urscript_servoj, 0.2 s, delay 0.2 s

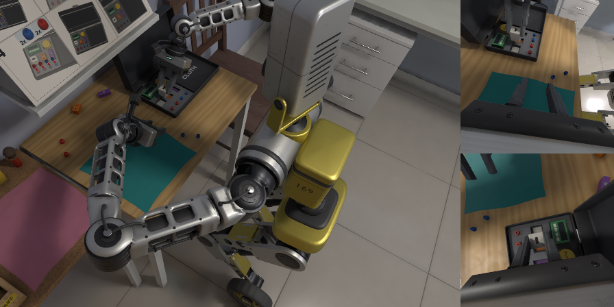R joints 107 39 -109 93 -54 57 -47, 482 -74 56, 1 53 -85, 100 -1 0, 27. L joints 103 58 -103 114 -50 49 -50, 400 88 78, -1 -73 -68, -100 1 0, 38. Torso joints 235. Base. Camera -42 586 939, 20 -52 -83, -87 -48 9
servoj([1.8685, 0.6729, -1.9106, 1.6199, -0.9412, 0.9963, -0.8176]) # right
rq_move(193) # right
servoj([1.7920, 1.0142, -1.8009, 1.9908, -0.8801, 0.8617, -0.8768]) # left
rq_move(167) # left
set_torso([0.235])
set_base([0.000, 0.000, 0.0000])

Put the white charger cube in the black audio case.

servoj([1.8689, 0.6589, -1.9106, 1.6204, -0.9470, 0.9879, -0.8032]) # right
rq_move(215) # right
